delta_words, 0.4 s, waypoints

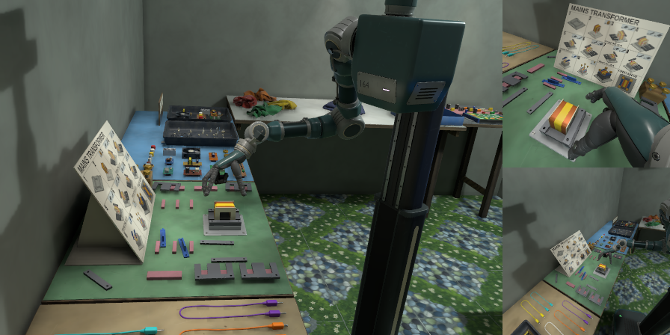R -44 556 1235, 5 89 -45, -98 -5 -21, 96, tips 15 -12 123, 24 106 124, 6 106 125, -10 40 66, -21 39 59. Base. Camera 644, 2 35 93, 100 -7 0

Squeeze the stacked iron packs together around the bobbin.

R up 2 ccw 1t500500500i500500500m500500500r500499505l501499501 B500500500
